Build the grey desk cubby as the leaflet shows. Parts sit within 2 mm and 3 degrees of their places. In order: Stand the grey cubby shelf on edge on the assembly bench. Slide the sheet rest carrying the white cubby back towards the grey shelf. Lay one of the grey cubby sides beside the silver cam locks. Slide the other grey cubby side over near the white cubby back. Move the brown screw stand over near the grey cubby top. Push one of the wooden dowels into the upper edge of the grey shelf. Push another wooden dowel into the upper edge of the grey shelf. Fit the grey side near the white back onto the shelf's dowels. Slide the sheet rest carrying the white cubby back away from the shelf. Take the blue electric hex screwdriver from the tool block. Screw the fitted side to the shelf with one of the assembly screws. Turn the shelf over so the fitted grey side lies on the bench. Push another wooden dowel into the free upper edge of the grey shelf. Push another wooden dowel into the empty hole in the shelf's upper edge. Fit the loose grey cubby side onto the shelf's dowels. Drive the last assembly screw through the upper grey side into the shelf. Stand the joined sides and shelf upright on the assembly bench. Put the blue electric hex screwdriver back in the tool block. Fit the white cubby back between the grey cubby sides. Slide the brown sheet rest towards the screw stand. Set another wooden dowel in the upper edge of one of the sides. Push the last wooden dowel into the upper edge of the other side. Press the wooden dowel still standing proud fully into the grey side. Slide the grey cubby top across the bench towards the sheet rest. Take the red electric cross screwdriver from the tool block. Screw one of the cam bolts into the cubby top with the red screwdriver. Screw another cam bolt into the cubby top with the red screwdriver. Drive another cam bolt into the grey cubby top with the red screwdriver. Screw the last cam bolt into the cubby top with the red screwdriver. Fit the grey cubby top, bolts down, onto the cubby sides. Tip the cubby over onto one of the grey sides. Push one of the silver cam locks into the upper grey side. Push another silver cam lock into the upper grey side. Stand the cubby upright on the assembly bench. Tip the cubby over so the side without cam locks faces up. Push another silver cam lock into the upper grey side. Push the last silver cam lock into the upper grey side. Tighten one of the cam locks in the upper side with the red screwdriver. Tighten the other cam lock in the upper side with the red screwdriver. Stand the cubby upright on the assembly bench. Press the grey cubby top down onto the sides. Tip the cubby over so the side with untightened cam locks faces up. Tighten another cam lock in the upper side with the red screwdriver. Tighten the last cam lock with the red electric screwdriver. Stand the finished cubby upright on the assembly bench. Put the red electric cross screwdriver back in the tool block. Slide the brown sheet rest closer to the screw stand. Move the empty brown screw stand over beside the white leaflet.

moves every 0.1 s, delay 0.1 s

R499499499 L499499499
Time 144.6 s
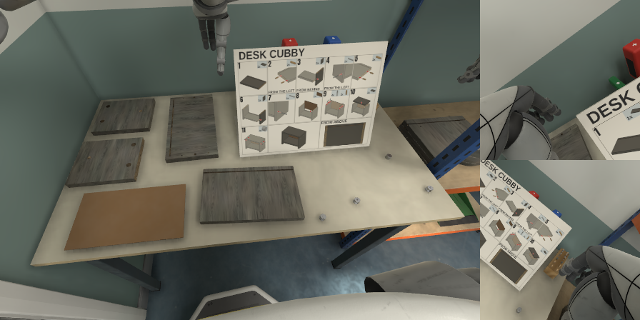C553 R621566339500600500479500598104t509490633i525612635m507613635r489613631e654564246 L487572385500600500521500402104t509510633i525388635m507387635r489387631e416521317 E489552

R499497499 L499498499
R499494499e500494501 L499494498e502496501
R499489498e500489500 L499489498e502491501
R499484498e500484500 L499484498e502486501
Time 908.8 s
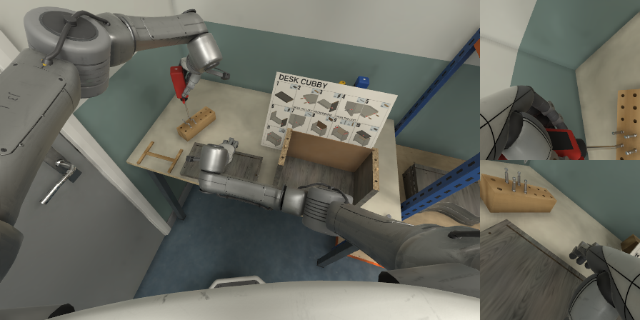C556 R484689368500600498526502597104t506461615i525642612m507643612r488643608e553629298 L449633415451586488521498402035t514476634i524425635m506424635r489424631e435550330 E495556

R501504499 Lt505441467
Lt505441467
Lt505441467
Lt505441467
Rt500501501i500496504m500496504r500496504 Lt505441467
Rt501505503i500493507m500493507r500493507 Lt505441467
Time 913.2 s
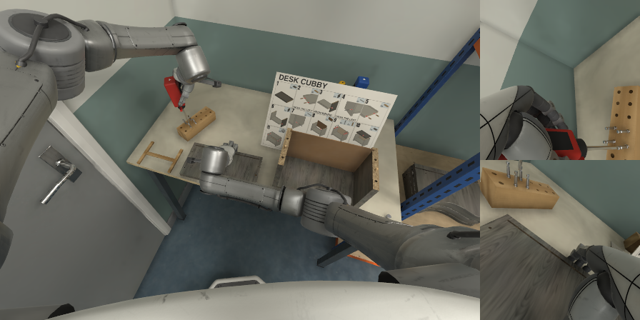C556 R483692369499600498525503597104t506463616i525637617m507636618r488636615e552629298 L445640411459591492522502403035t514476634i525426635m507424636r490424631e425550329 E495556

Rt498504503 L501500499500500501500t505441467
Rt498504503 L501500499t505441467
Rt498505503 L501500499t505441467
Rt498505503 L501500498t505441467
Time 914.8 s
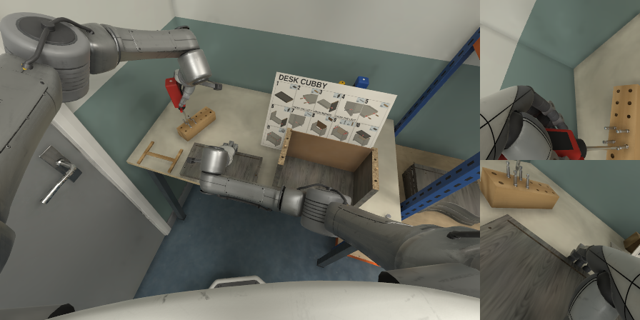C556 R483692369499600498526502597104t506462616i525637617m507636618r488636615e552629298 L445641412458590493522503402035t514476634i525426635m507424636r489424631e426552329 E495556

Rt498505503 Lt505441467
Rt498505503 Lt505441467
Rt498505503 Lt505441467
Rt498505503 Lt505441467
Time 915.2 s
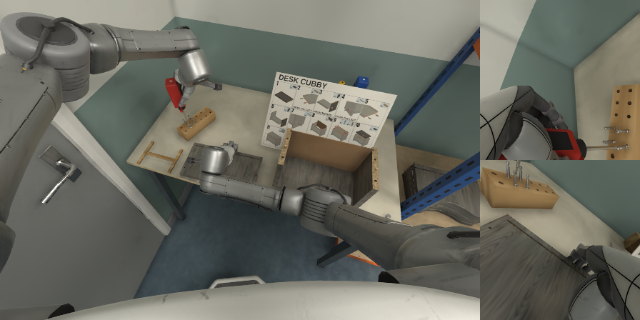C556 R483692369499600498526502597104t506463616i525637617m507636618r488636615e552629298 L445641412457590493522503402035t514476634i525426635m507424636r489424631e426552329 E495556

Rt498505503 Lt505441467
Rt498505503 Lt505441467
Rt498505503 Lt505441467
Rt498505503 L501501498t505441467
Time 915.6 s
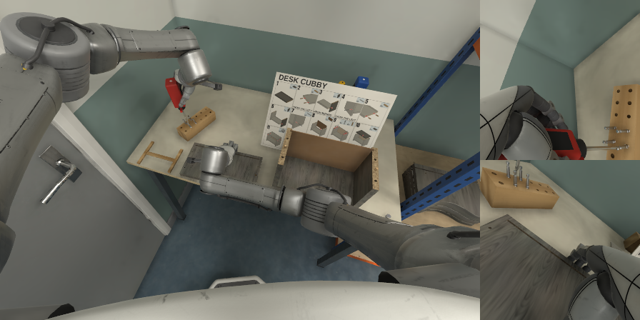C556 R483692369499600498526502597104t506463616i525637617m507636618r488636615e552629298 L445641412457590493522503402035t514476634i525426635m507424636r489424631e426552329 E495556

Rt498505503 L501499498t505441467
Rt498505503 L500498499t505441468
Rt498505503 L500497499t505441467
Rt498505503m500499500 L500495499t505441467
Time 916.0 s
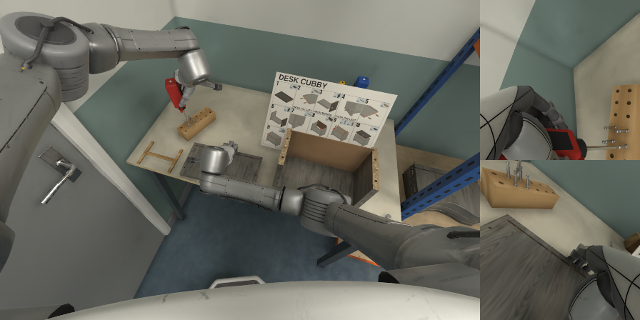C556 R483692369499600498525503597104t506462616i525637617m507636618r488636615e552629298 L445641411458590493522502402035t514476634i525426635m507424636r489424631e426551329 E495556

Rt498505503 L501493498t505441467
Rt498505503 L500493498t505441467
Rt498505503 L500493498t505441467
Rt498505503 L500492498t505441467
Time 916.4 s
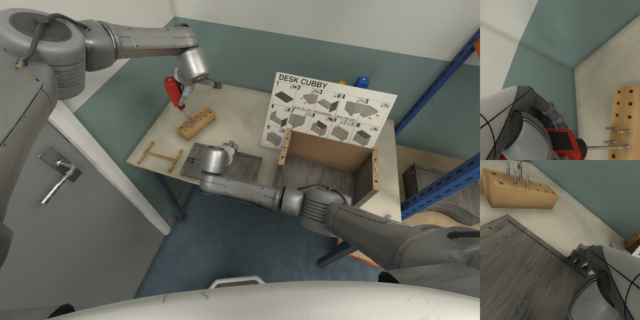C556 R483692369499600498526503597104t506463616i525637617m507636618r488636615e552629298 L445640411458590493522503402035t514476634i525426635m507424636r489424631e425550329 E495556

Rt498505503 L501489499499500501500t505441467
Rt498505503 L504486501498500503500t505441467
Rt498505503m500499501 L508485503497500505500t505441467i496534485
Rt498505503 L510485504497501506500t505441467
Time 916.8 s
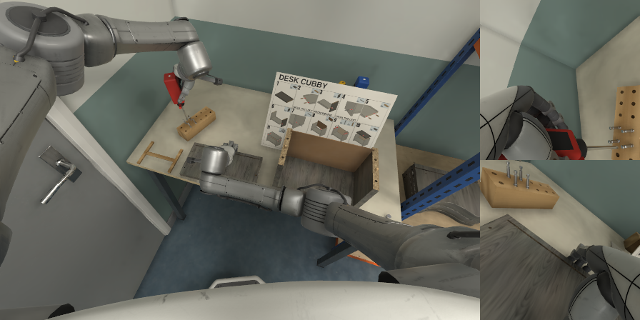C556 R484692369499600498526503597104t506463616i525637617m507636618r488636615e553629298 L445636412456589491522501402035t514476634i525426635m507424636r489424631e426548329 E495556

Rt498505503 L510487503497501506500t505441467r500510497
Rt498505503 L505491502t505441467i493533486
Rt498505503 L502495500t505441467
Rt498505503 Lt505441467
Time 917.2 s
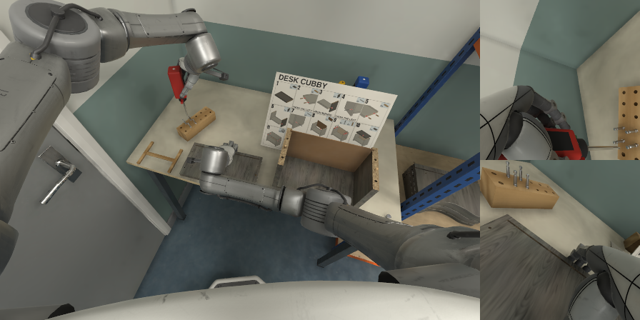C556 R483692369499600498526502597104t506463616i525637617m507637618r488636615e552629297 L448632413450586488521499402035t514477634i529427635m508424636r490423632e432548330 E495556

Rt498505503 Lt506440467i492532486
Rt498505503 L499500498t506440467
Rt498505503 L494505497501500497500t506441467
Rt498505503 L489510496503500494500t506441467i497535484r500509498
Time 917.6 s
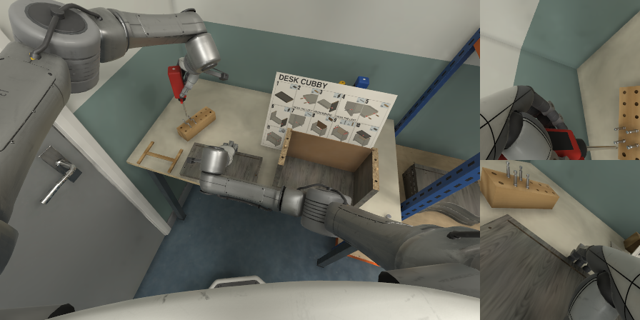C556 R483692369499600498526502597104t506463616i525637617m507637618r488636615e552629297 L447632413451586489521499402035t514476634i523426635m507425636r489424631e432548330 E495556

Rt498505503 L486512496503499493500t506441467
Rt498505503 L487513496503500493500t506441467
Rt498505503 L490510496503500494500t506441467i496534485
Rt498505503 L492506497502500495500t506441467
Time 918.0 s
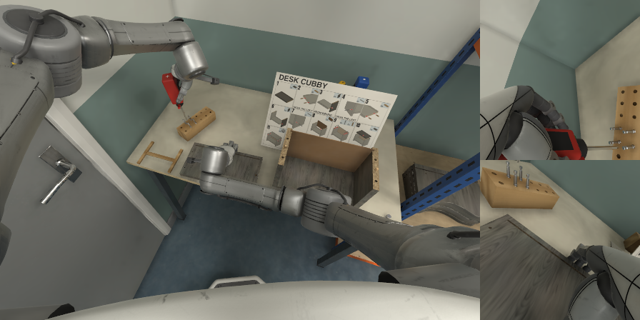C556 R484692369499600498526502597104t506463616i525637617m506637618r488636615e552629297 L443638412459591493521501402035t514477634i526426635m507425636r490424631e424549329 E495556

Rt497505503 L497503497t506441467
Rt497505503 L499501498t506441467
Rt497505503 Lt506441467
Rt497505503 Lt506441467
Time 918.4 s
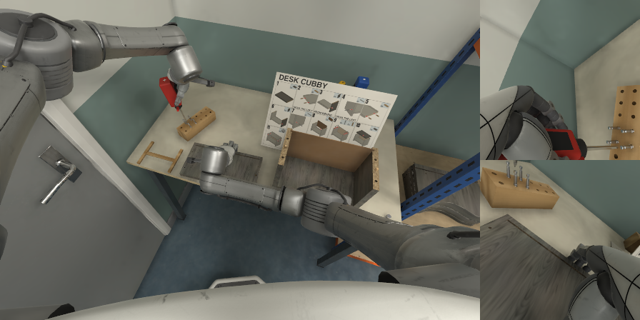C556 R484692369499600498526502597104t506462616i525637617m507637618r488636615e552629297 L441640412463592493521502402035t514476634i524426635m507425636r490424631e420550328 E495556

Rt497505503 Lt506441467
Rt497505503 Lt506441467
Rt497505503 L501498499t506441467
Rt497505503 L501497501498500499500t506441467
Rt497505503 L501497502497500498500t506441467
Rt497505503 L500498501498500498500t506441467
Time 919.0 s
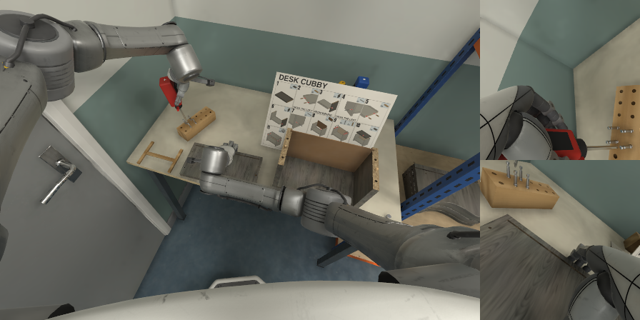C556 R483692369499600498526502597104t506462616i525637617m507637618r488636615e552629298 L441640412463593492521500402035t514476634i524426635m507425636r490424631e420550328 E495556

Rt497505503 Lt506441467
Rt497505503 L500499499t506441467
Rt497505503 L501499499t506441467
Rt497505503 L502500499t506441467
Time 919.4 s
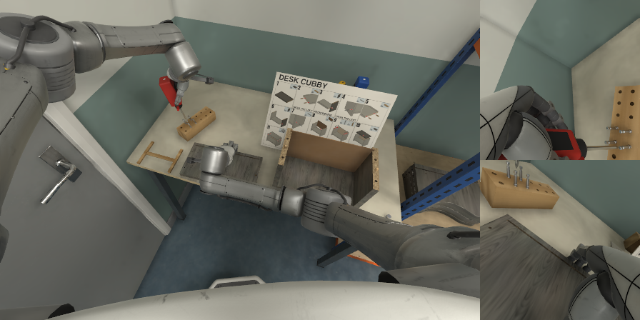C556 R483692369499600498526502597104t506462616i525637617m507637618r488636615e552629297 L441640413465593491521498402035t514476634i524426635m507425636r490424631e420551328 E495556

Rt497505503 L502500498t506441467
Rt497505503 L501500498t506441467
Rt497505503 Lt506441467
Rt497505503 L501499499t506441467
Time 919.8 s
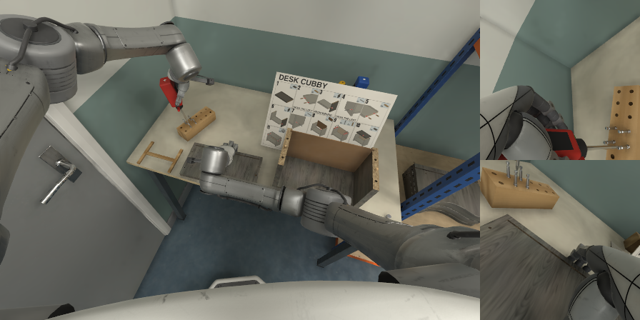C556 R483692369499600498526502597104t506462616i525637617m507637618r488636615e552629297 L441641413465593491521498402035t514476634i524426635m507425636r490424631e421552328 E495556

Rt497505503m500499500 L501499499t506441467
Rt497505503 Lt506441467
Rt497505503 Lt506441467
Rt497505503 Lt506441467
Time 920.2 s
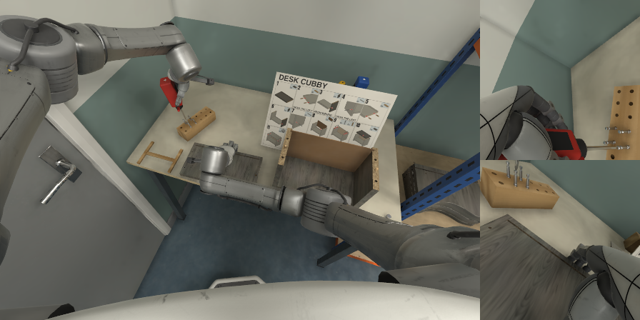C556 R483692369499600498526502597104t506462616i525637617m507637618r488636615e552629298 L441641413465593491521498402035t514476634i524426635m507425636r490424631e421552328 E495556

Rt497505503 Lt506441467
Rt497505503 L501499498t506441467
Rt497505503 L501500498t506441467
Rt497505503 L501500498t506441467
Rt497505503 L501501498t506441467
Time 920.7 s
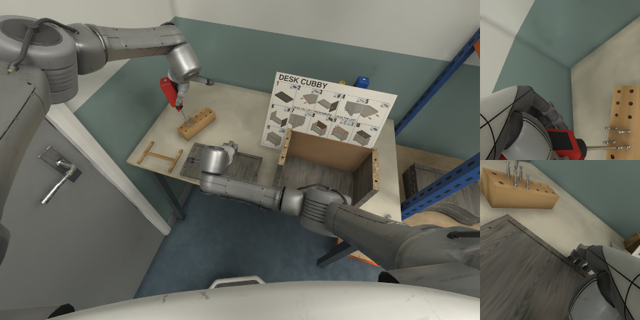C556 R483692369499600498526502597104t506462616i525637617m507637618r488636615e552629298 L441641413465593491521499402035t514476634i524426635m507425636r490424631e421552328 E495556

Rt497505503 Lt506441467
Rt497505503 L501502498t506441467
Rt497505503 Lt506441467
Rt497505503 Lt506441467
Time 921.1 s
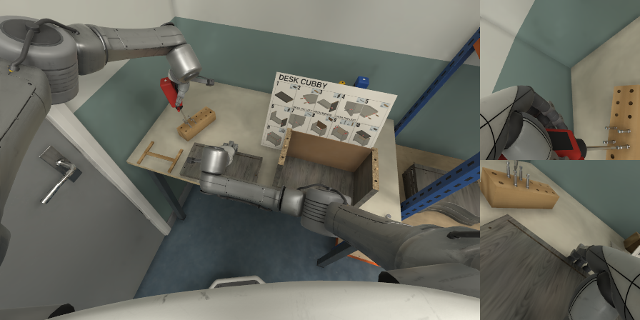C556 R483692369499600498526502597104t506462616i525637617m507637618r488636615e552629298 L441642413464593491521499402035t514476634i524426635m507425635r490424631e421552328 E495556

Rt497505503 L501502499t506441467
Rt497505503 Lt505441467
Rt497505503 Lt505441467
Rt497505503 Lt505441467
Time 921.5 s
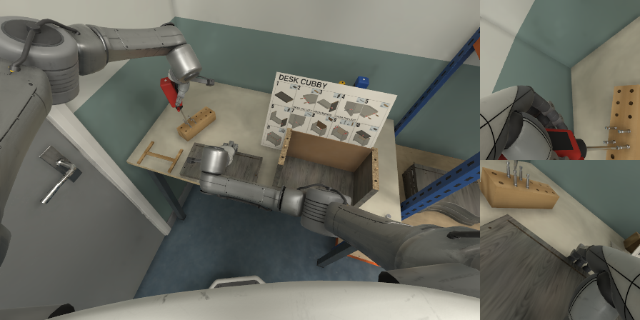C556 R483692369499600498526502597104t506462616i525637617m507637618r488636615e552629298 L441642413464593491521499402035t514477634i524426635m507425635r490424631e421552328 E495556

Rt497505503 Lt505441467
Rt497505503 Lt505441467
Rt497505503 Lt505441467
Rt497505503 Lt505441467
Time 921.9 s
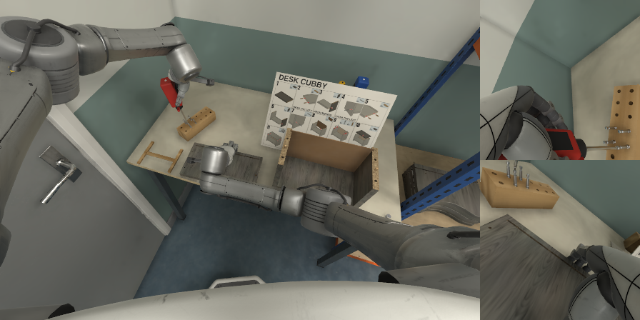C556 R483692369499600498526502597104t506462616i525637617m507637618r488636615e552629298 L441642413464593491521499402035t514476634i524426635m507425635r490424631e421552328 E495556

Rt497505503 Lt505441467
Rt497505503 Lt505441467
Rt497505503 Lt505441467
Rt497505503 Lt505441467
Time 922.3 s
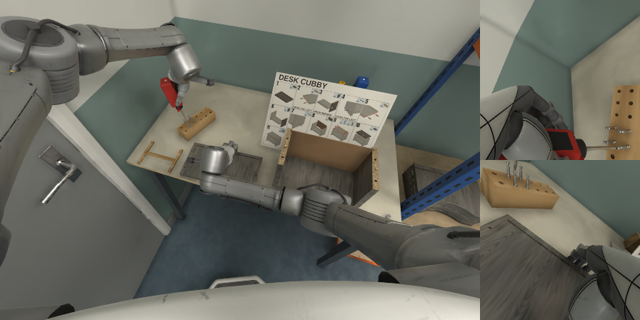C556 R483692369499600498526502597104t506462616i525637617m507637618r488636615e552629298 L441642413464593491521499402035t514476634i524426635m507425635r490424631e421552328 E495556

Rt497505503 Lt505441467
Rt497504503 Lt505441467
Rt497504503 Lt505441467
Rt497505503 Lt505441467
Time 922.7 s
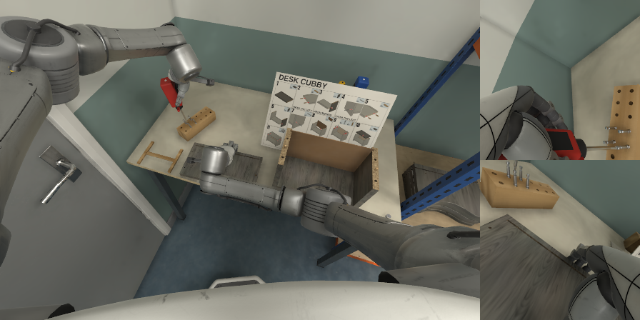C556 R483692369499600498526502597104t506462616i525637617m507637618r488636615e552629298 L441642413464593491521499402035t514476634i524426635m507425635r490424631e421552328 E495556

Rt497505503 Lt505441467
Rt497505503 Lt505441467r499509498
Rt497505503 Lt505441467
Rt497505503 Lt505441467
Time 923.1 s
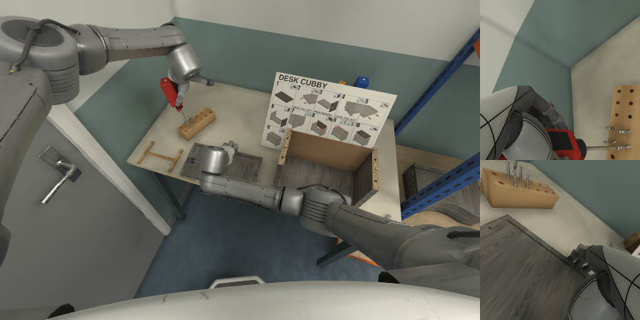C556 R483692369499600498526502597104t506462616i525637617m507636618r488636615e552629298 L441642413464593491521499402035t514476634i524426635m507425635r489424631e421552328 E495556

Rt497505503 Lt505441467
Rt497505503 Lt505441467
Rt497505503 Lt505441467
Rt497505503 Lt505441467
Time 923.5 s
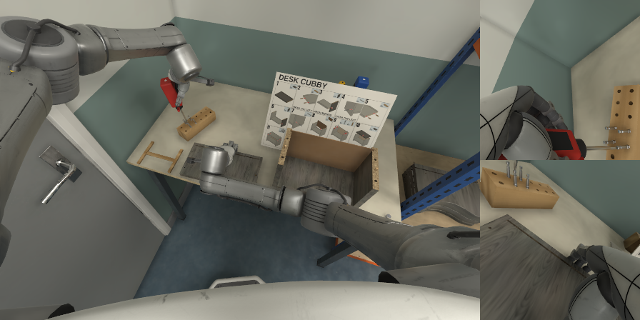C556 R483692369499600498526502597104t506462616i525637617m507636618r488636615e552629298 L441642413464593491521499402035t514477634i524426635m507425635r488424631e421552328 E495556

Rt497505503 Lt505441467
Rt497505503 Lt505441467
Rt497505503 Lt505441467
Rt497505503m500499501 Lt505441467
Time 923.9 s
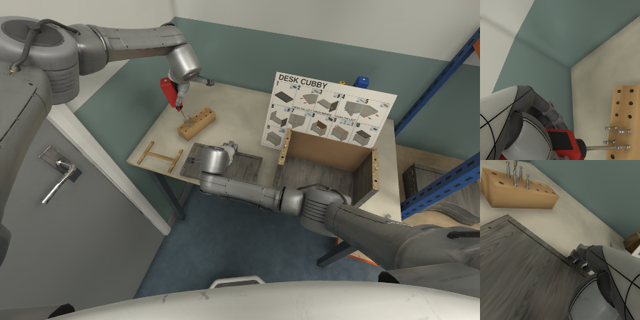C556 R483692369499600498526502597104t506462616i525637617m507636618r488636615e552629298 L441642413464593491521499402035t514476634i524426635m507425635r488424631e421552328 E495556

Rt497505503 Lt505441467
Rt497505503 Lt505441467
Rt497505503 Lt505441467
Rt497505503 Lt505441467
